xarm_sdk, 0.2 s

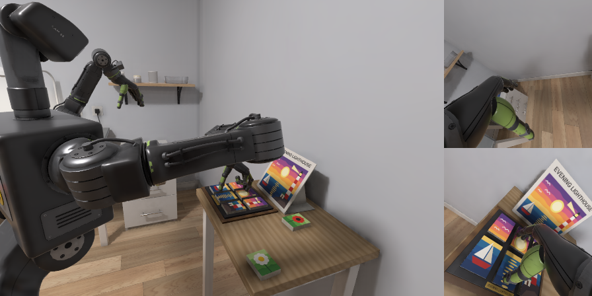R 525 -203 45, -11 6 -99, 83 -55 -12, 90, tips 15 -6 124, 24 99 126, 7 99 125, -10 41 66, -21 39 60. L 476 350 306, 0 0 -100, -100 0 0, 96, tips 15 12 123, 21 -106 124, 4 -106 125, -13 -107 122, -28 -104 102. Base. Camera -131 -610 447, 78 55 -30, 59 -81 3
right.set_servo_cartesian([524.7, -203.1, 44.9, -172.8, 0.4, 56.7])
right.set_gripper_position(795)
right.move_thumb(15.1, -5.7, 124.2)
right.move_index(23.9, 98.8, 125.6)
right.move_middle(6.7, 99.2, 125.4)
right.move_ring(-9.9, 40.5, 66.4)
right.move_little(-21.5, 38.6, 59.8)
left.set_servo_cartesian([475.7, 349.6, 305.5, 179.9, -0.1, -90.0])
left.set_gripper_position(850)
left.move_thumb(15.0, 12.0, 123.1)
left.move_index(21.1, -105.6, 124.2)
left.move_middle(4.0, -106.2, 125.3)
left.move_ring(-12.6, -106.9, 121.5)
left.move_little(-28.2, -104.4, 102.2)
base.move(0.0, 0.0, 0.0)

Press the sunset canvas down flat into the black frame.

right.set_servo_cartesian([525.4, -203.8, 63.8, -172.6, 0.3, 56.7])
right.set_gripper_position(796)
right.move_thumb(15.1, -5.6, 124.2)
right.move_index(23.8, 98.8, 125.6)
right.move_middle(6.9, 99.3, 125.5)
right.move_ring(-10.0, 40.6, 65.9)
right.move_little(-21.2, 38.6, 59.8)
left.set_servo_cartesian([475.8, 349.6, 305.6, 180.0, -0.1, -90.0])
base.move(0.1, 0.1, 0.0)
